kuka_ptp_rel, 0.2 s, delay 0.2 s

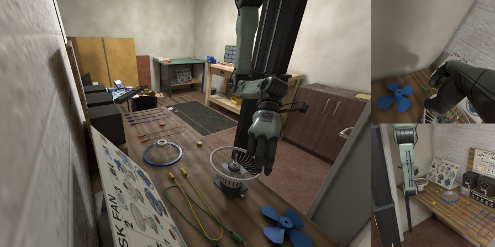R joints -74 4 103 -24 -60 39, 301 539 965, 11 26 -96, 75 61 26, 42, tips 19 26 149, 31 86 150, 8 87 150, -13 48 80. Torso joints 773. Camera 653 840 1301, -27 -85 -46, -96 29 3

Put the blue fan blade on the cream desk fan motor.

PTP_REL {A1 1.14, A2 0.88, A3 -3.54, A4 6.97, A5 5.80, A6 -10.57}
GRIP(41.3)
